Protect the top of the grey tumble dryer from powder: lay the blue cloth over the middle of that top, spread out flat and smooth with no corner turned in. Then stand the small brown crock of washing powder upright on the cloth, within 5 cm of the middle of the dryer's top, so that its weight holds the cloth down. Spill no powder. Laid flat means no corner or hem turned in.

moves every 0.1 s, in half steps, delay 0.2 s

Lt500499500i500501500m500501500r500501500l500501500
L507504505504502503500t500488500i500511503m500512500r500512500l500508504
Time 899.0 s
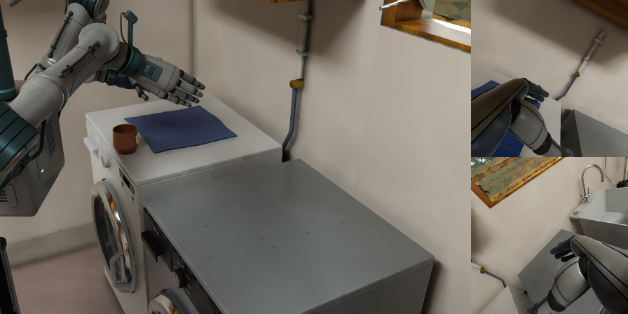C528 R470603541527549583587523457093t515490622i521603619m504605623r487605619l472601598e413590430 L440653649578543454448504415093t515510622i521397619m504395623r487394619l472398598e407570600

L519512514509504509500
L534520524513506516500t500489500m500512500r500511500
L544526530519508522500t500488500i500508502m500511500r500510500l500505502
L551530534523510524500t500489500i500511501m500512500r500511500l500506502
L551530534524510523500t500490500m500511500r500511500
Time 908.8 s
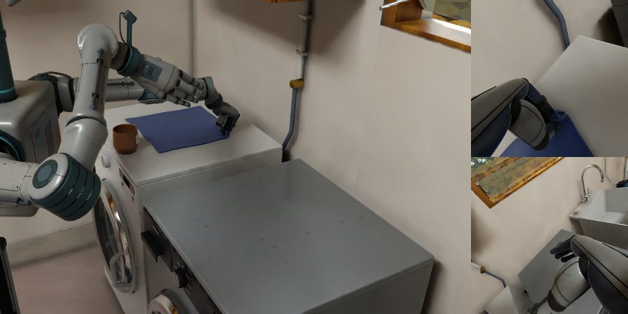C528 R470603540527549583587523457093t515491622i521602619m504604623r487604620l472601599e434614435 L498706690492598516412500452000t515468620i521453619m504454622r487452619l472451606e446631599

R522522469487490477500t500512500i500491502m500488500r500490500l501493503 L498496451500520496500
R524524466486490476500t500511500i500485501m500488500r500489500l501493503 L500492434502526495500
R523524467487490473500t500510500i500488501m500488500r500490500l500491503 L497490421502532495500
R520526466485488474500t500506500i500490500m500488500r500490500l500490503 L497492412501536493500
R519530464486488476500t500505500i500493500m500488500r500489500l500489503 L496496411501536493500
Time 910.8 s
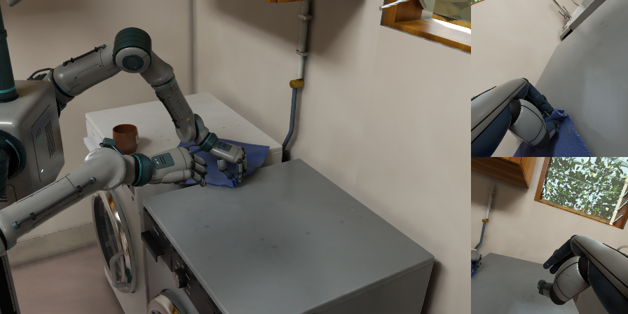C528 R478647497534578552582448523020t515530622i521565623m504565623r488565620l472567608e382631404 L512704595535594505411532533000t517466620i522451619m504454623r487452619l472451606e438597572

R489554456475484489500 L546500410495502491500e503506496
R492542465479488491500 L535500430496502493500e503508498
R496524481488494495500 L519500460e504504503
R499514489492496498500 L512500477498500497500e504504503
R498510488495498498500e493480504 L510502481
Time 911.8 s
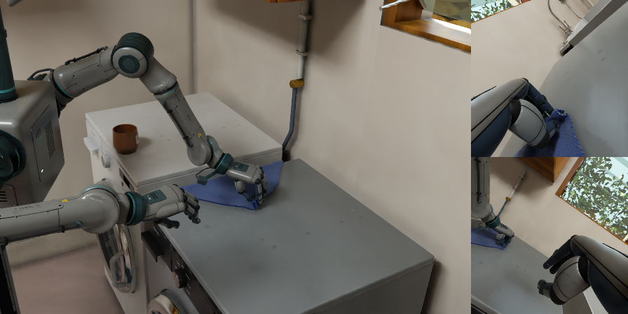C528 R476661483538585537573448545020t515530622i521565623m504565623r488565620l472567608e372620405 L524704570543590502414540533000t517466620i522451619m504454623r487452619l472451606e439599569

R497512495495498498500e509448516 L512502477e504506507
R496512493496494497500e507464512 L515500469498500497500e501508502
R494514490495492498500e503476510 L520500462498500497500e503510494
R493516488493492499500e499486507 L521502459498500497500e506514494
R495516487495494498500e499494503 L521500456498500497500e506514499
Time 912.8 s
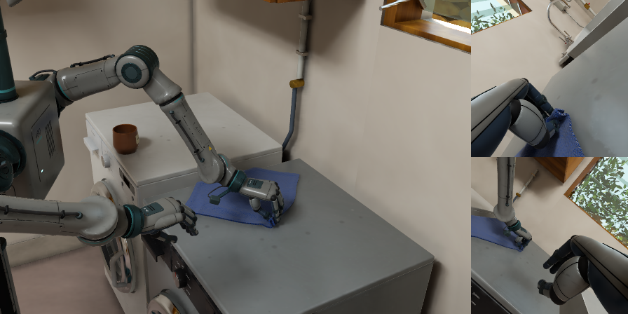C528 R475667480539587531568450554020t515530622i521565623m504565623r488565620l472567608e374604409 L537704547550587499418547532000t517466620i522451619m504454623r487452619l472451606e442606567

L547502407500502496500e511558483
R500500500 L549502407e509568479
L547500407e508578473
L543500417499500498500e500582468
L536502429e492586465
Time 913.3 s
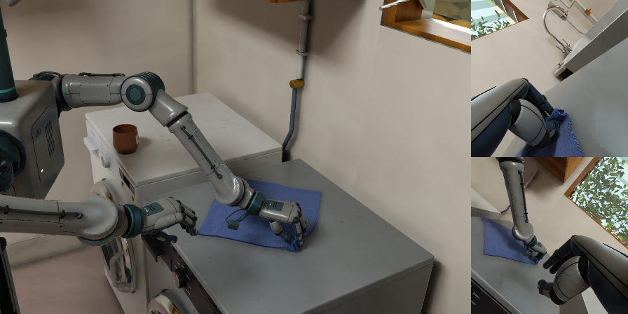C528 R475667480539587531568450554020t515530622i521565623m504565623r488565620l472567608e374604409 L550704522553585498420551532000t517466620i522451619m504454623r487452619l472451606e445621563

L527500446e489580472
L518500462499502498500e487568477
L512500477
hold
L501500497499500498500
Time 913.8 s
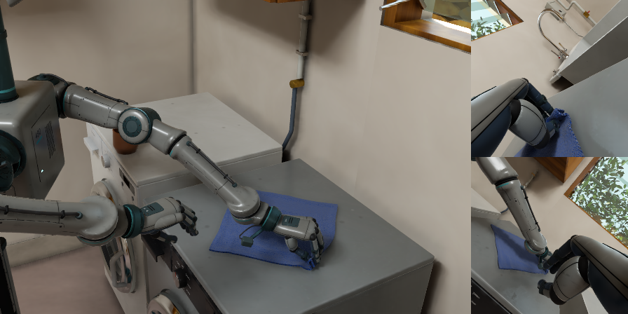C528 R475667480539587531568450554020t515530622i521565623m504565623r488565620l472567608e374604409 L557704507553585497420551532000t517466620i522451619m504454623r487452619l472451606e443641555

hold
hold
hold
Lt505463478i497524486m501512492l501501500
Lt502472487i498513494m500503496r500494501l499495502
Lt499492498i499495501m500490500r500488501l499489502
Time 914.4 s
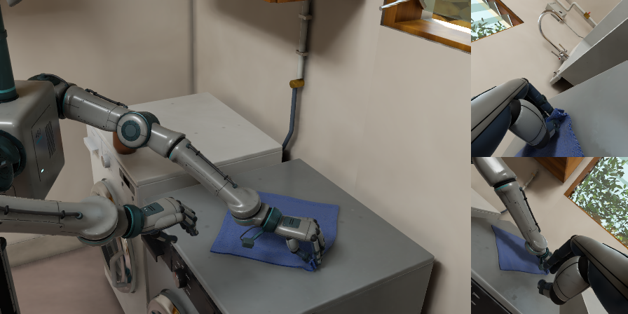C528 R475667480539587531568450554020t515530622i521565623m504565623r488565620l472567608e374604409 L558704506553584497421552532000t517466620i522451619m504454623r487452619l472451606e442644554

Lt498504502i500486503m500484501r500486500l499484502
Lt498506502i499485503m500485500l500489501
Lt499508503i500487502m500486500r500492499l500491500
Lt499507502i500495501m500494500l501495500
Li501500500m500499500l501497500
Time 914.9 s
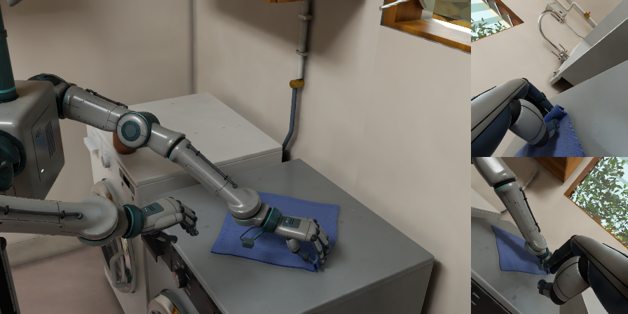C528 R475667480539587531568450554020t515530622i521565623m504565623r488565620l472567608e374604409 L558704506553584497421552532012t515466621i521439622m504439623r487439620l472437608e442644554

Lt499506501i500502500
hold
R505502504 Lt500506501l499499500
R514508517499504498500
R523520533499506498500e531582474 L501500502t500506502
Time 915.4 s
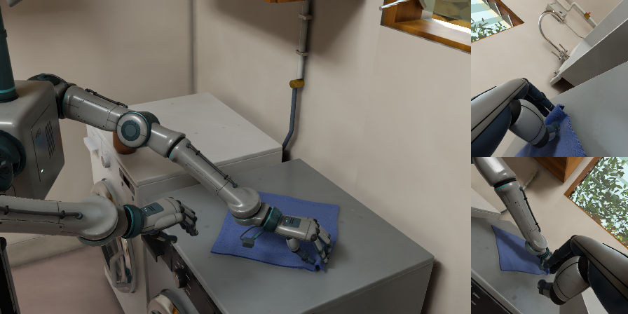C528 R475667480539587531568450554020t515530622i521565623m504565623r488565620l472567608e374604409 L558703506554584497421552532019t515469621i521434623m504435623r487434619l473432608e442643554

R533530550500510500500e547636469 L503480501l500501500
R540536564500512500500 L503460510e514448524
R545538573502512499500e578656505 L505452543498498501500t500501500
R545538573501514497500e583624525 L507456578494496501500t500497499
R544538574499512498500e585592537 L508470596492496502500t500496499
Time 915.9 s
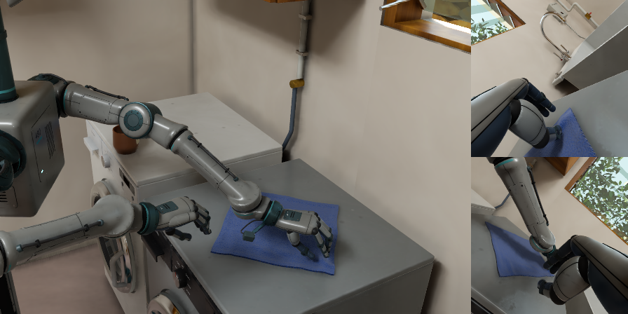C528 R483674491542586529571449548020t515530622i521565623m504565623r488565620l472567608e384630404 L558698508554584497420552532025t515474623i521435623m504435623r487434619l472432608e444638556

R543542572499512498500e580582545 L507484604490498503500
R542546568499514498500 L509496603490498503500
R540550564501514497500 L511502602492496502500
R539556561501512497500 L510514600492496502500
R534560557501510497500e535568563 L507524595492496502500
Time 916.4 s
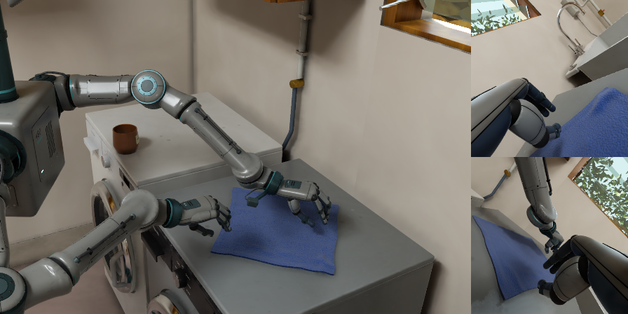C528 R496687512546586523576448539020t515530622i521565623m504565623r488565620l472567608e408661417 L560693537552585492419553524021t515471622i521435623m504435623r487434619l472432608e448625582

R527552544501508497500e521556555 L506530577494498501500
R522542531499508498500e513542543 L504530557496498500500
R516532521499506498500e511528533 L504526539496498500500
R509524516 L503518526
R505512509 L502510515
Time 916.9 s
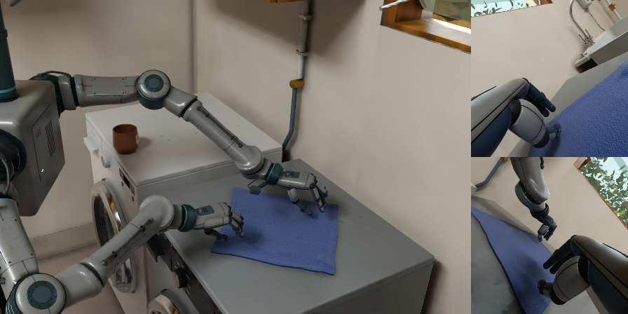C528 R503700523549585520578448533020t515530622i521565623m504565623r488565620l472567608e415674430 L562700556552585489417553520021t515471622i521435623m504435623r487434619l472432608e446633596

hold
R500500500500502500500
hold
R500500500
R500504500 L500504500
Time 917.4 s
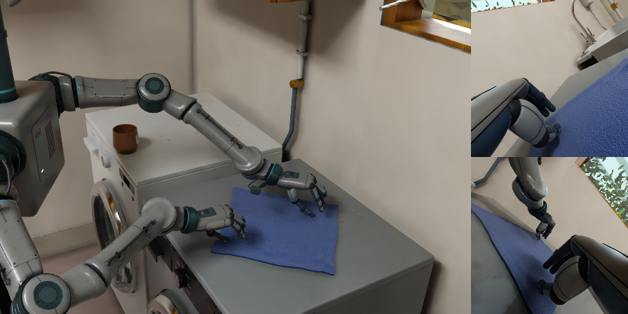C528 R504701524549585519579447532020t515530622i521565623m504565623r488565620l472567608e415676432 L562701558552585488417553519021t515471622i521435623m504435623r487434619l472432608e446635597

R502522499 L499514498
R500536500 L499522498
R500526500 L502516499
R499516498500500500500 L504510503
R497508502t500492502 L509510511t500501500
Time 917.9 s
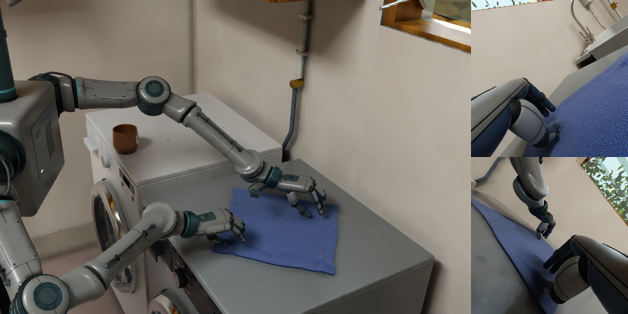C528 R504705524549585520578447532014t515536620i521565623m504565623r488565620l472567608e415677432 L562704557552585488417553519019t515469622i521435623m504435623r487434619l472432608e446637597

R492506507t499490503 L516508521t500502501
R488506511t500488503 L517506527t500504501
R487506510t500487504 L515506526
R492506507t500486504 L510504517t499506502
Rt501486504 Lt498507502
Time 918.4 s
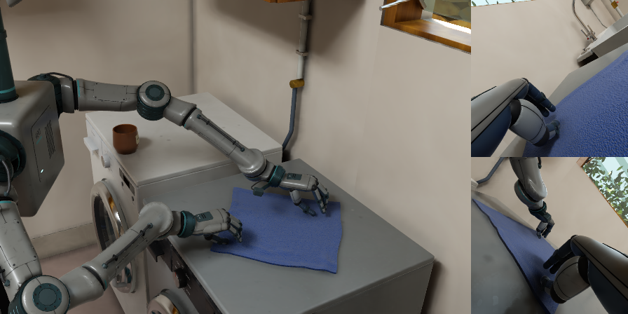C528 R502705525550585520578447532014t514536620i521565623m504565623r488565620l472567608e414677433 L564704562552585488417553519016t516466621i521435623m504435623r487434619l472432608e446641596

Rt501486503 Lt498508502
Rt502485503 L501506502t497508502
R498506501t502485503 L501502502
R498494501t502484503 L500480504t497509502
R498480497t501485503 L492460511501498502500
R495464487t501487502 L471450534500490504500t499504500
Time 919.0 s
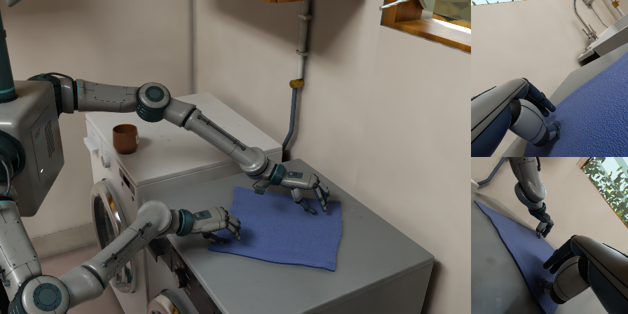C528 R501704526550584520578446532017t515532621i521565623m504565623r488565620l472567608e414677433 L565704563552585488417553519018t516468622i521435623m504435623r487434619l472432608e446642597

R488450475500496500500t500494501e494470469 L446454560500482509500t501504499i500494500m500493500r500493500l500494500
R480446456499494503500t499506499e481460453 L435460577501476511500t501514499i500482500m500482500r500486501l499483497
R472450442499494503500t499511498 L435468580502476512500t501525499i500471498m500477501r500475501l499478496
R472452433499492503500t499511498 L435474580503476514500t501529500i500468496m500469501r500469501l499473491
R473454430499492503500 L435476580503476514500t500523500m500476500r500476500l500481492
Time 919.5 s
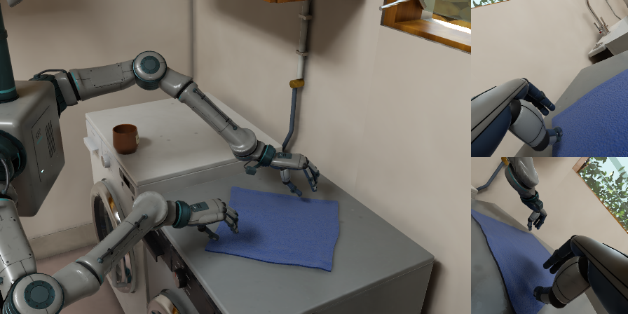C528 R498694520548585520578448534031t516519624i521565623m504565623r488565620l472567608e413670426 L555693574549587494413549509035t515479622i521429623m504428623r487428620l472426608e442618605

R470454430501492502500 L434474578503476514500t500513499m500484499e459428513
R468454431501492502500 L434474578502474512500m500493499r500494498
R468454431499490503500 L434476578502474512500
R472456433499492503500 L434476578503474514500
R478464444499494503500 L434476578503476514500r500499500
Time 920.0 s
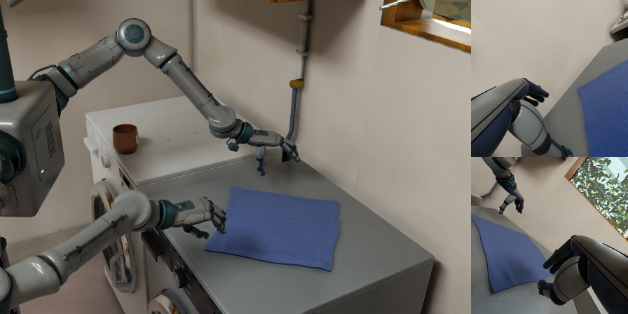C528 R489680501545586524576449541020t515529622i521565623m504565623r488565620l472567608e396646407 L535685597538592506409539487093t515510622i521397619m504395623r487396620l471399599e429595611

R484476459501496502500 L434476575502476512500
R492486477 L433478576502474515500
L430480576502474515500
L430480571503474514500e465456474
L427482570503472514500
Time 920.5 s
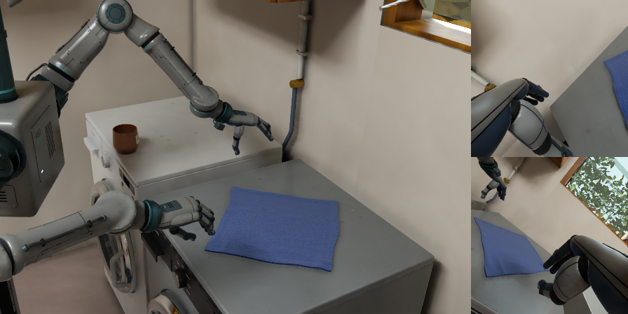C528 R484673489543587526575450544020t515529622i521565623m504565623r488565620l472567608e386634404 L516679618524596514410528466093t515510622i521397619m504395623r487395619l471399599e418580608

L423482568503472514500
L421484564503472514500
L419486561503472514500
L417488557502472515500e476478465
L416490554502470515500e475480475
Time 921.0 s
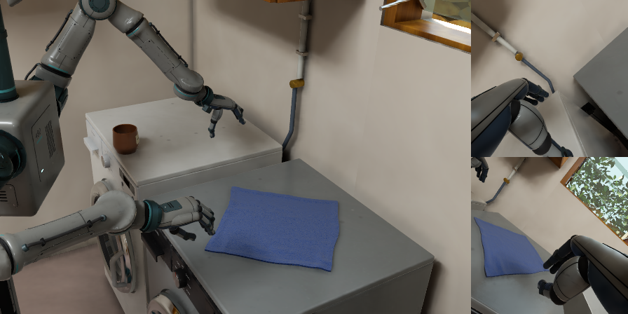C528 R484673490543587526575450544020t515529622i521565623m504565623r488565620l472567608e386634404 L497676635510598519418519446093t515510622i521397619m504395623r487395620l471399599e411573601

L411494550503470517500
L407496543503470517500
L404500537503468517500
L403502531504468516500
L403506522503468517500e488492479
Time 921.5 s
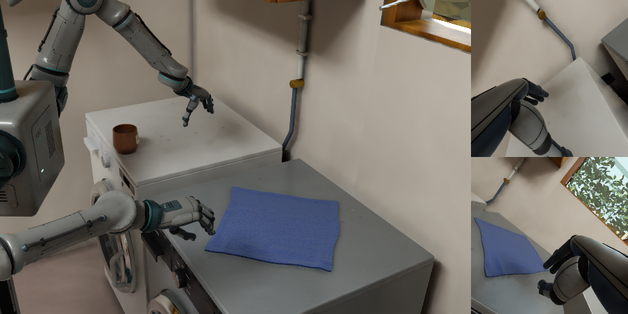C528 R484673489543587526575450544020t515529622i521565623m504565623r488565620l472567608e386634404 L472674649491598520434509426093t515510622i521397619m504395623r487395620l471399599e403567596

L401510516503468517500e503494464
R500500500 L400512510503468517500e507496467
L399514508503468517500e513500465
L399514508503468517500e517504470
L402514509503468517500e514504483
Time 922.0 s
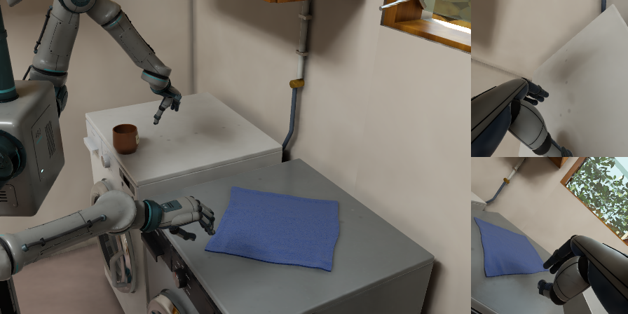C528 R484673489543587526575450544020t515529622i521565623m504565623r488565620l472567608e386634404 L444676654472595516458503409093t515510622i521397619m504395623r487395620l471399599e401565590

L404514508502470515500e511504496
L422512507501476513500
L443508504501482511500
L470504503
hold
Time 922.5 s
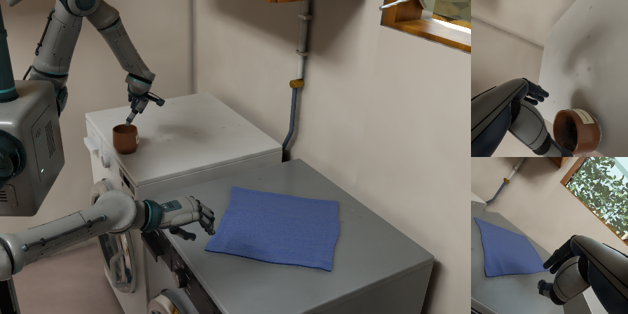C528 R484673490543587526575450544020t515529622i521565623m504565623r488565620l472567608e386634404 L418679656456590507484500401093t515510622i521397619m504395623r487395620l471399599e404566586

hold
hold
Lt500501500i500497499
Lt500509499i500489495m500494497r500497499l500499499
Lt498518494i500481489m500485491r500493496l499494496
Lt498523487i500478484m500478485r500478486l498487490
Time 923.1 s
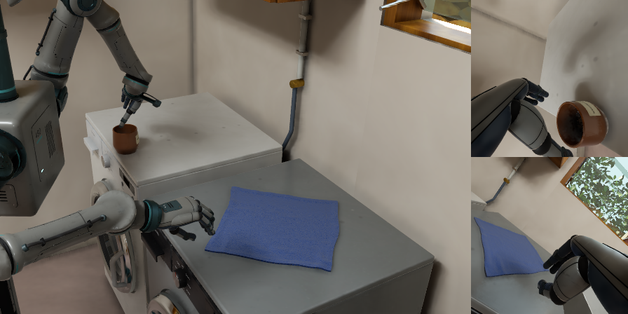C528 R484673490543587526575450544020t515529622i521565623m504565623r488565620l472567608e386634404 L414680656454588505488500401093t515510622i521395619m504395623r487395619l471399599e404566586

Lt501519485i500483484m500479483r500476482l497481482
Lt500511489m500487488r501484487l497483482
Lt500504493i500496494m500494493
Lt500501497r500497496
Lt501500499i500501501m500501501r500499499l501500500
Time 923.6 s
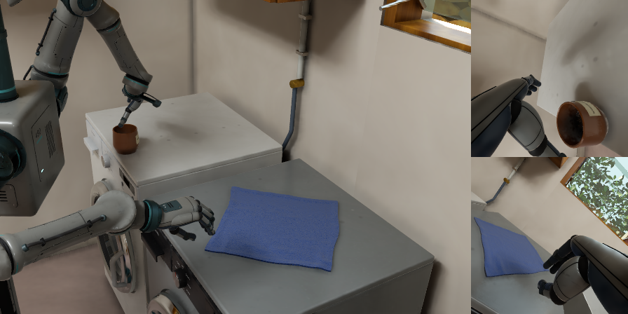C528 R484673490543587526575450544020t515529622i521565623m504565623r488565620l472567608e386634404 L414680656454588505488500401093t514536607i521371600m504369604r488370603l468379580e404566586

L496506497t501495503i500505505m500505505r500505504l502504505
L491516496t500494504i500506506m500506506r500507506l502505506
L487530493t500491508i500511510m500512510r500513510l503509511
L487540493t500488509i500512510m500512510r500506505
L493548495t500488508i500512509m500512509r500510508l502507508e550528504
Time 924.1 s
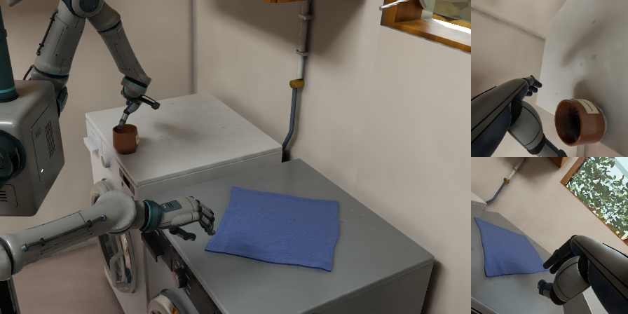C528 R484673489543587526575450544020t515529622i521565623m504565623r488565620l472567608e386634404 L412682655453588505488500401093t515532608i521375604m504373608r488374606l470381582e406567586

L496550497t500494503i500507504m500506503r500504503e556536506
L499544498t500493503i500505503m500505503r500505504l500505504e548534508
L500536500t501491505i500506502m500503500r500504502l500504503e536528507
L500522500500500500500t500505498i500502502m500502502e521518504
Lt500503498e507506501
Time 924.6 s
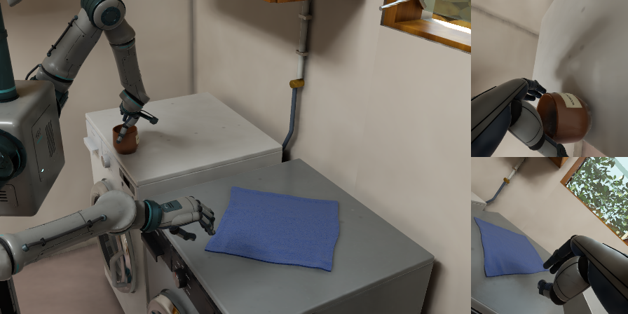C528 R484673490543587526575450544020t515529622i521565623m504565623r488565620l472567608e386634404 L411695654453588505488500401093t515519618i521388614m504387618r488385614l472390592e418574588

Lt500503498i500498500
Lt500498500i500501500m500501501r500501501l500501501
Lt500496502i500507504m500505503r500504503l500505504
Lt500494503m500505503
Lm500506503r499506503l500505503
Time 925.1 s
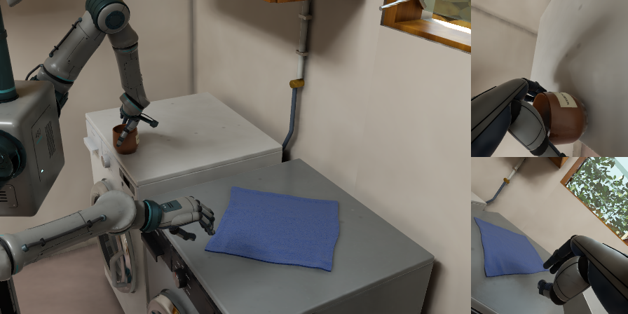C528 R484673489543587526575450544020t515529622i521565623m504565623r488565620l472567608e386634404 L411696654453588505488500401093t515518618i521390616m504388620r488388616l472393594e421576589

Lt500496502i500505502m500506502r499507502l500505503
Lt500496502i500504502m500506501r500507501
Lt500496501i501500500m500505500r500504501l500501501
Lt500495501i500499500m500504500r500505500l500501500
Lt500496500i500498499m500504500r500505500l500501500
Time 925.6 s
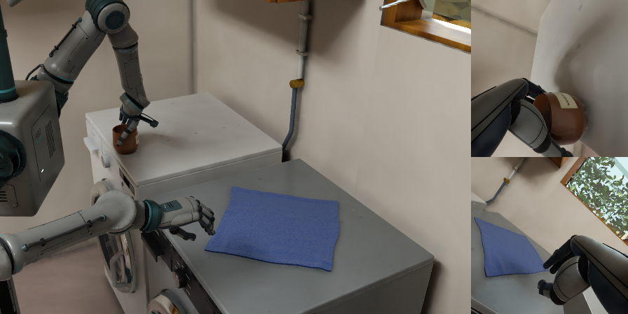C528 R484673490543587526575450544020t515529622i521565623m504565623r488565620l472567608e386634404 L411696654453588505488500401093t515512622i521398620m504398623r487397619l472400599e421576589

Lt500497500m500505500
Lt500495500r500504500l499495497
Lt500495500m500504500r500505500
Lt500495500m500505500r500505500
Lt500496500r500505500
Lt500495500m500499500r500505500
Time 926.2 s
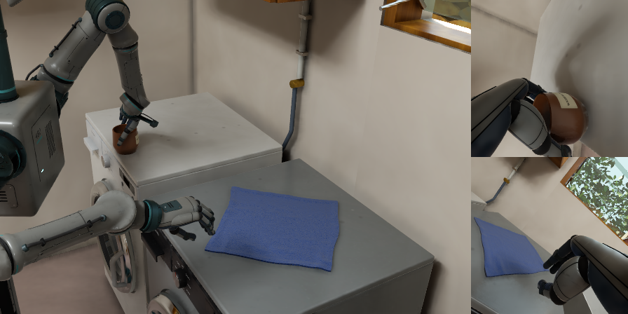C528 R484673490543587526575450544020t515529622i521565623m504565623r488565620l472567608e386634404 L411696654453588505488500401088t515504622i521396619m504404623r488405619l471397597e421576589

Lm500499500r500505500
Lt500482501i500509503m500505500r500497500
Lt502463496i499519504m500512499l501501501
Lt503448488i499527504m500517499l501502501
Lm500517499r500501500
Lt504448486i499524503m501519498r500507501l500502501
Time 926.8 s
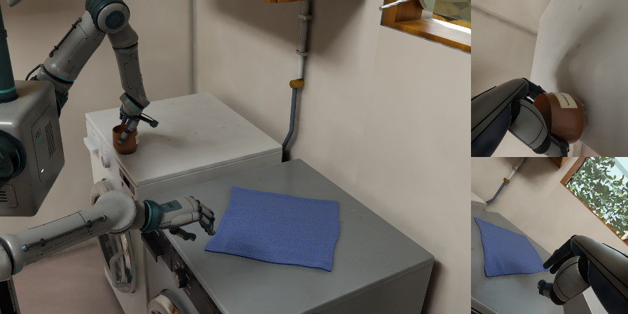C528 R484673489543587526575450544020t515529622i521565623m504565623r488565620l472567608e386634404 L411696654453588505488500401079t515497622i521401620m504406623r487407619l472396597e421576589

Lm501520498
Lr500506500
Li499525503
L500492500
L500476500r501497500l500499500
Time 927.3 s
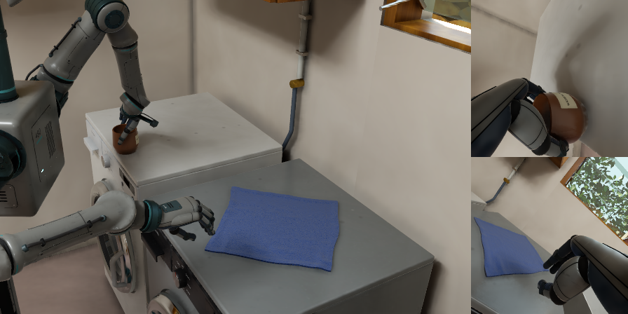C528 R484673489543587526575450544020t515529622i521565623m504565623r488565620l472567608e386634404 L411696654453588505488499401078t515497623i521401621m504406623r487410620l472398598e420576589

L506460499502502499500r500495500
L520450496502506499500
L537454489500510500500r500507500l500502501
L553468484500514500500r501507500
L573478482501520502500e490494483
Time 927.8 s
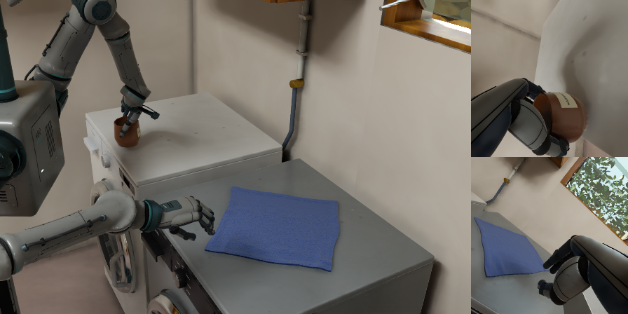C528 R484673490543587526575450544020t515529622i521565623m504565623r488565620l472567608e386634404 L414688654454588507485500401077t516496623i522401620m504406623r487407620l472398598e413571587

L590482477500524500500r500496500l500499500e500498484
L599484472498526501500e503500489
L599486472500528500500
L601488471500530500500i498524503r501507500l500501501
L600490470500528500500r501507500l500502501
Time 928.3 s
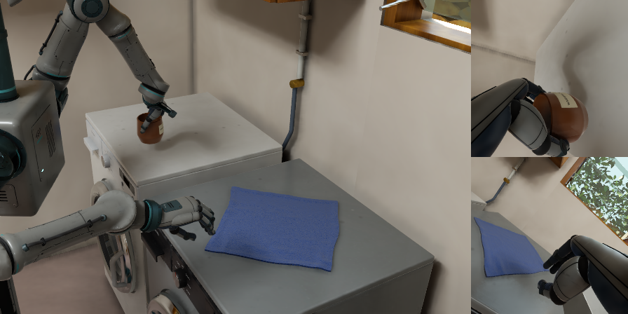C528 R484673490543587526575450544020t515529622i521565623m504565623r488565620l472567608e386634404 L436682648456588516465500406077t516496623i522401620m504406623r487408620l472398598e410569583

L599492468499528498500e518510495
L594494464499528498500r500496500e518512492
L594494455500530500500e518512492
L590496448500528500500t502449485r500498500l500498499e518512492
L587496442499528498500r500507500e519514489
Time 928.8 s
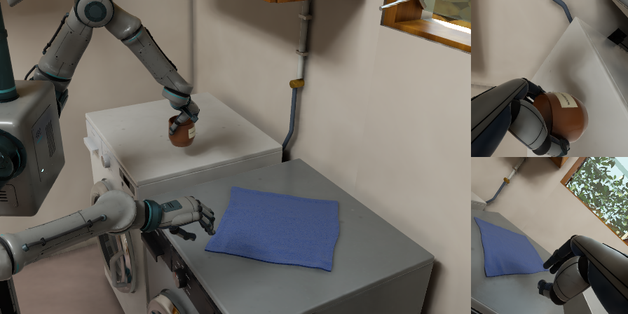C528 R484673490543587526575450544020t515529622i521565623m504565623r488565620l472567608e386634404 L466680638462588529439500421077t516496623i521401620m504406623r487408620l472400599e415572581

L582498438499528498500e520514487
L579498433499526498500l500501501e519514485
L575500429500526500500r500496500e521516484
L572502423500526500500e520518482
L568502421499524498500t501449485l500502501e519518480
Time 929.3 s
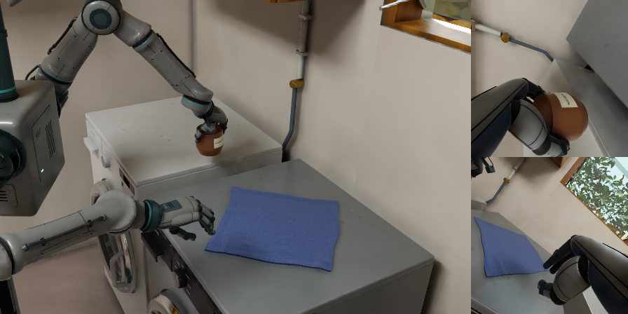C528 R484673490543587526575450544020t515529622i521565623m504565623r488565620l472567608e386634404 L487679623470588536423500436077t517496623i521401620m504406623r487411619l472399599e420575578

L564502418499524498500r501507500l500502501e520520478
L560502419500524500500e520520478
L557506413500524500500l500499499e520522478
L553506411499522498500r500496500l500498499e519524476
L552506412499522498500e518526474
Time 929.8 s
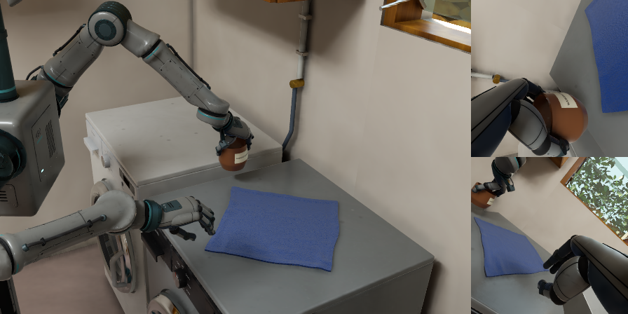C528 R484673490543587526575450544020t515529622i521565623m504565623r488565620l472567608e386634404 L505680601479588543410500456077t516496623i521401620m504406623r487411619l472402600e426581572

L551506410499522498500i499524503r500497500l500498499e519528476
L548508409500522500500r500507500l499500500
L550508408500522500500e526534493
L550510408497522499500
L551510410497522499500m501521498r500496500e528544493
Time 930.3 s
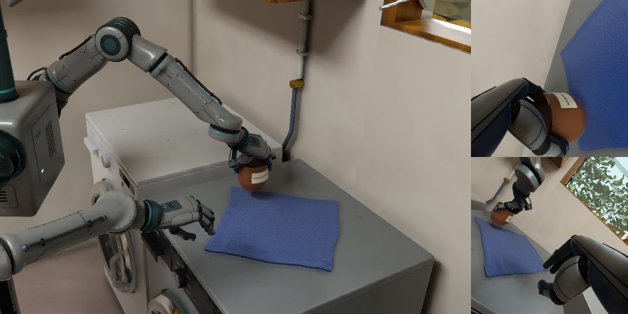C528 R484673490543587526575450544020t515529622i521565623m504565623r488565620l472567608e386634404 L519682577488588547403500475077t515496623i521401620m504406623r487409619l472399599e431588566

L544510418500520500500e526546493
L536510434499516498500
L530512447499514498500i499523503m501520498r501508500l501499499
L526512451499512498500r501508501e517540493
L522520461499510498500e516540496
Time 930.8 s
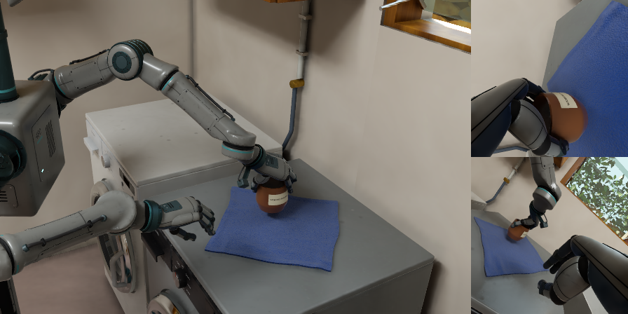C528 R484673489543587526575450544020t515529622i521565623m504565623r488565620l472567608e386634404 L532685556496588547400500492077t515496623i521401620m504406623r487407619l471400599e438600564

L517530472m501521498r500497500l500499499
L509534483500504500500r500501500
L503530494r500504500
L499518498
hold
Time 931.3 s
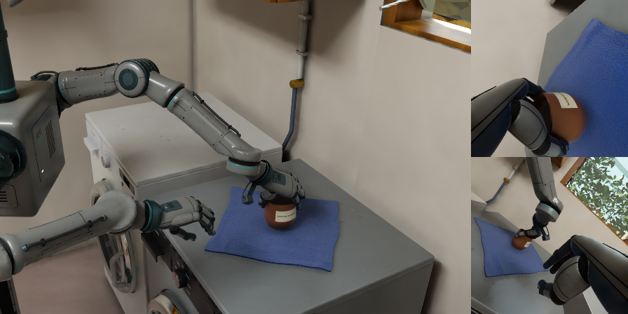C528 R484673489543587526575450544020t515529622i521565623m504565623r488565620l472567608e386634404 L536693548499588548400500499077t515496623i521401620m504406623r487409620l472398598e442611561

Lr501500500
hold
hold
L500506500r500504500
L499510498497500499500
L500500500500500500500
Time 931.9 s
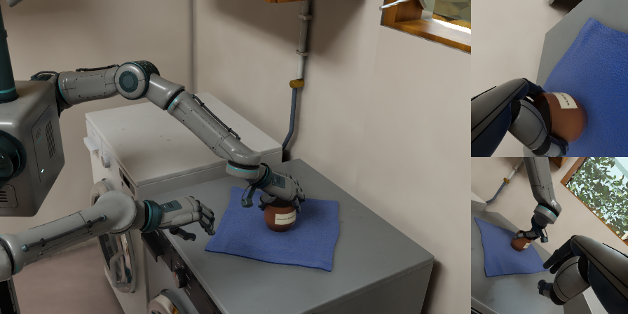C528 R484673489543587526575450544020t515529622i521565623m504565623r488565620l472567608e386634404 L536694548499588547400500499077t515496623i521401620m504406623r487409620l472398597e442612561

Lt505450485r501498500
hold
L500500500
Lr500507500
hold
Lt504451487i498522503m501520499
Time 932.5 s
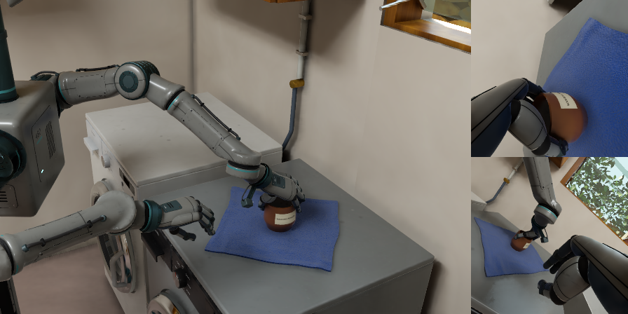C528 R484673490543587526575450544020t515529622i521565623m504565623r488565620l472567608e386634404 L536694548499588547400500499077t515496623i521401620m504406623r487410619l472398597e442612561

L500502500497500499500t501475497i499510502m501510500r501501500
Lt499500500i500499500m500499500r501497500
Lt500502500i500498499m500497500r501495500l500497498
Lt500504499i500496498m500496500r500495500l500495497
Lt501515498i500489493m500489499r500487500l500490493
L500500500t501524492i500475482m500480493r500481495l497483485
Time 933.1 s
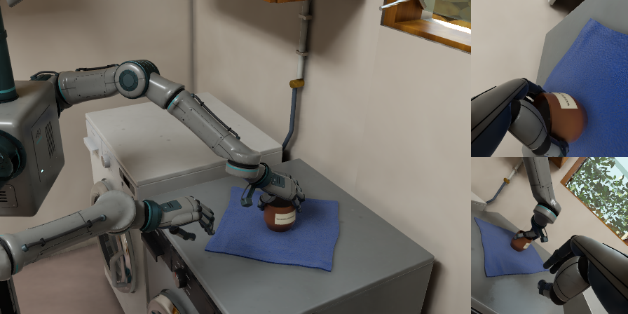C528 R484673490543587526575450544020t515529622i521565623m504565623r488565620l472567608e386634404 L536694548500589546400500499082t514499623i521398620m504404623r487408619l472398597e442612561

Lt498519494i500481486m500485495r500483495l498487487
Lt498509495i500493494r500489495l499494494
Lt500500499i500506505l501502502
Li500510508
Li500508506l501505506
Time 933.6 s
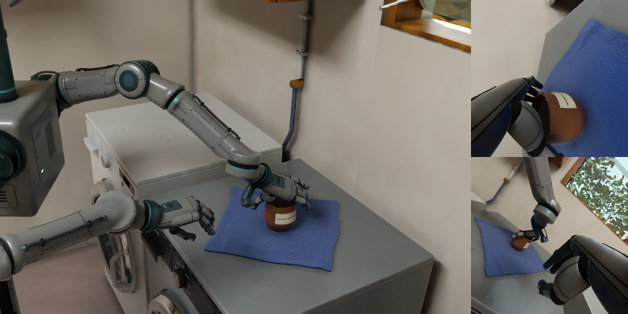C528 R484673490543587526575450544020t515529622i521565623m504565623r488565620l472567608e386634404 L536694548500589546400500499093t513520617i521377605m504386618r487387615l470381583e442612561

Ll500505505
Ll501505505
Lt500501500m500502501l501501501
L500490500t500492504i500510506m500513505r500511505l501510508
L500472500t500490505l500511508
